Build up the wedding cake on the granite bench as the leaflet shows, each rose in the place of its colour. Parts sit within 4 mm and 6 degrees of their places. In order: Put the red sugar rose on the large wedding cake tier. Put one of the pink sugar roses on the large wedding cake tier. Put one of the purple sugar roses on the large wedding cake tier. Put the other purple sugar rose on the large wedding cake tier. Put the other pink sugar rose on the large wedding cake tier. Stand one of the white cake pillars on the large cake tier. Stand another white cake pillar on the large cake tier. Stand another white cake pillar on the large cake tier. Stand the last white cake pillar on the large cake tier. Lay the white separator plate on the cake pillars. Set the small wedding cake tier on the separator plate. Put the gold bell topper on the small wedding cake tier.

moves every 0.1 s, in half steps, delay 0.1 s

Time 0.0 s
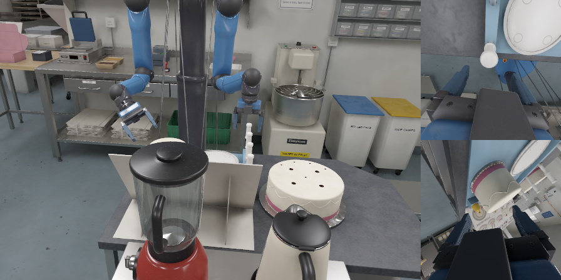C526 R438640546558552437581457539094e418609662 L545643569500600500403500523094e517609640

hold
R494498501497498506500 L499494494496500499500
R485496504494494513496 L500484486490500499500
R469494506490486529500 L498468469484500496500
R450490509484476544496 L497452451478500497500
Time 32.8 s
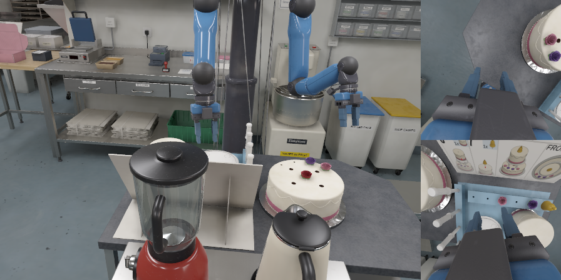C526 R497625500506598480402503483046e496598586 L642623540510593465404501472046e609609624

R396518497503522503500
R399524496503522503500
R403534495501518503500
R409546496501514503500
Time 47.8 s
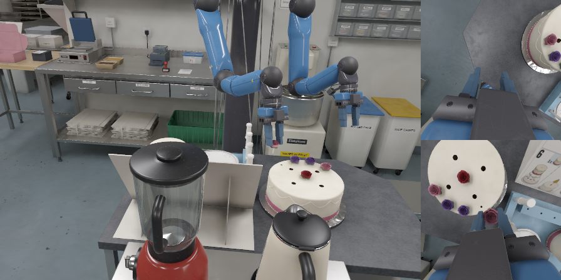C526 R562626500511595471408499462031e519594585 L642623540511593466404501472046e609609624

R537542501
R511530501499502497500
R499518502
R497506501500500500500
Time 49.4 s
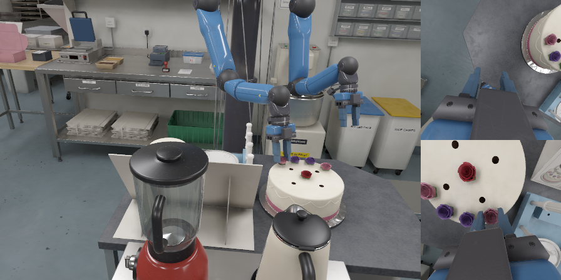C526 R569643500511595471407500462031e522594586 L642623540510593465404501472046e609609624

R500504500
hold
hold
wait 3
R499488502 L486498502502504501500
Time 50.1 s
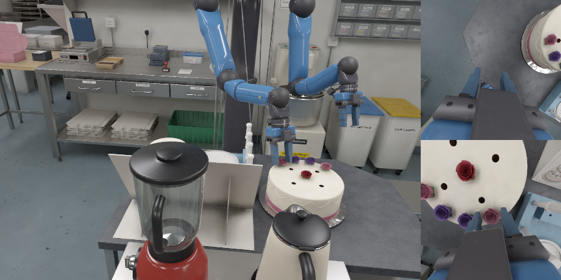C526 R569644500511595471407500462046e522594586 L642623540511593465404501472046e609609624

R497472501 L469498506502508501500
R495448502500502500500 L443498509499514502500
R485428504500506500500 L417498513501522503500
R460426510500512500500 L401496514502526501500
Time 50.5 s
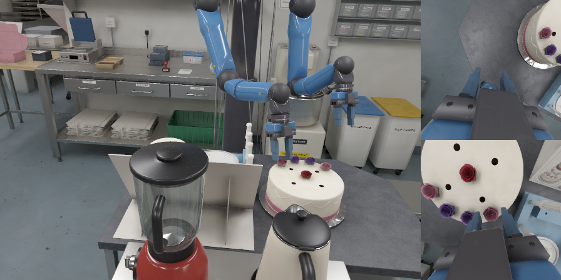C526 R568638500511595471407500463046e522594586 L635623541508593465402500479046e608609626

R434438518500516500500 L394496515502526501500
R416456525500516500500 L391498516501526503500
R406472528499518502500 L391496516499528502500
R403488529499518502500 L391496516499530502500
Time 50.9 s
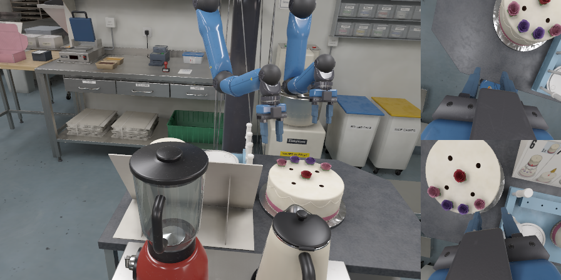C526 R555624504508595470404500473046e517597589 L612623544500594466400500498046e604610631

R403496529500516500500 L392498515498530504500
R402502528500516500500 L392498515498530504500
R401506529499514502500 L391496516498530504500
R401506529499514502500 L391496516497530503500
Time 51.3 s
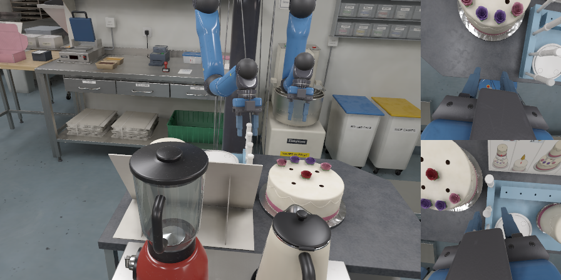C526 R534622510504595468401500486046e508602597 L587622548492593466402499521046e603610634

R402506528500514500500 L390496514495530502500
R402504528498514499500 L390498514494534504500
R401502529497514501500 L392500515494536504500
R403502530499514502500 L399502513494530504500
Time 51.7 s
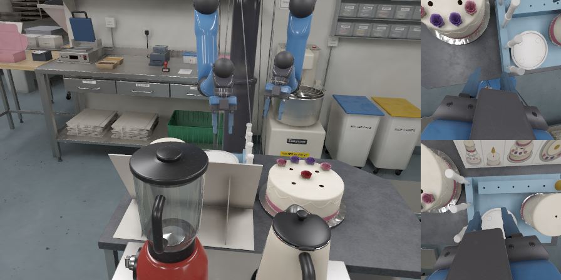C526 R512624517501594467400500496046e500606606 L563621551482592466410499544046e602610633

R403502528499514502500 L411504512497520503500
R404500527497512501500 L441510508497512501500
R404498527497512501500 L471514502
R411498526499512502500 L488510501499502502500
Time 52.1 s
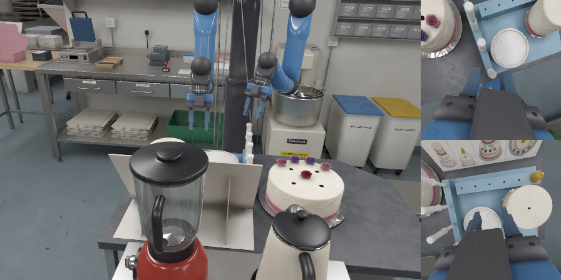C526 R490624523498594465400500506046e495608613 L545623554476591466419500558046e599609630

R423498524500512500500 L497504501
R443498518500508500500
R466498511499504502500
R485500504
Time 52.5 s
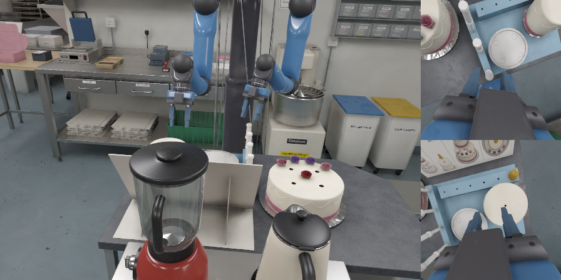C526 R473623528496594465401501514046e492609616 L543624554475591466419500559046e599610631

R496500500
R500500500500502500500
hold
hold
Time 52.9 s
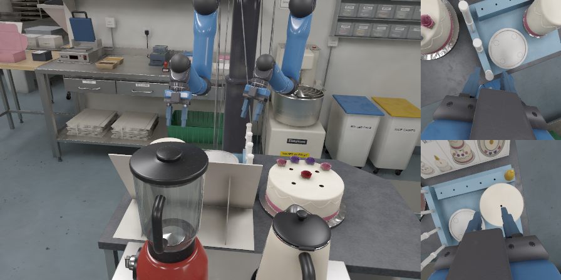C526 R471623529495593465401500515046e492609617 L543624554475591466419500559046e599610631

L500512500
L498526499
L500538500
L500546500
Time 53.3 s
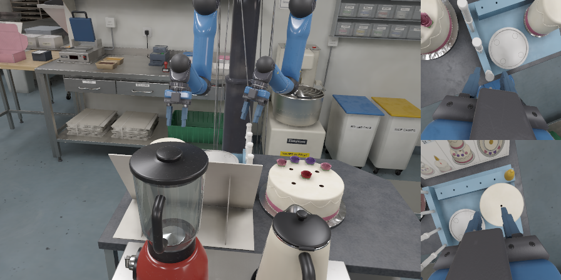C526 R471623529494593465401500515046e492609617 L543627554475591466419500559046e600610632

L500542500
L499530502500500500464
L499516502
L500506500
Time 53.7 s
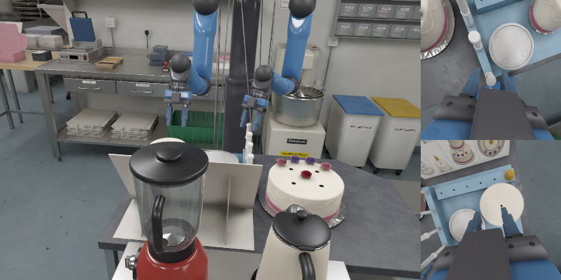C526 R471623529494593465401500515046e492609617 L543636554475591466419500559046e602610635

hold
hold
hold
hold
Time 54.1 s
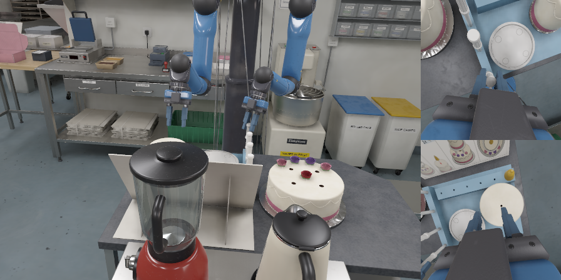C526 R471623529494593465401500515046e492609617 L543637554475591466419500559022e602610635

hold
hold
L500486500
L502472501
L502460501
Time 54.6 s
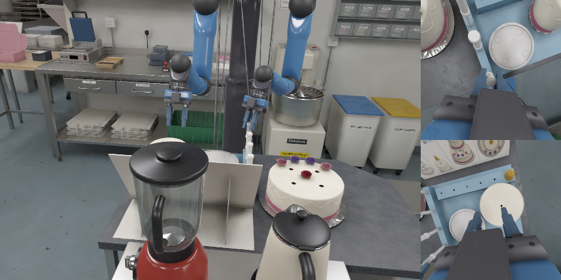C526 R471623529494593465401500515046e492609617 L543635554475591466419500559022e602610635

L501450498
L506438487500496500500
L514430474500492500500
L528432453503492499500
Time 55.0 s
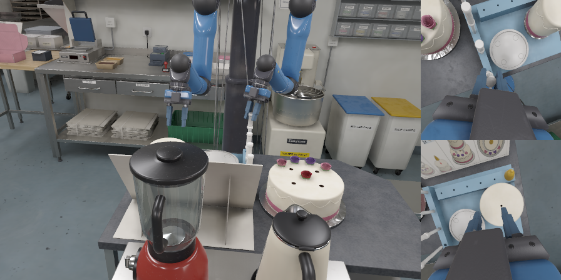C526 R471623529494593465401500515046e492609617 L544623552475590465418500557022e599609630

L539440434503490499500
L545450420501486498500
L550458415500484500500
L552466414500484500500
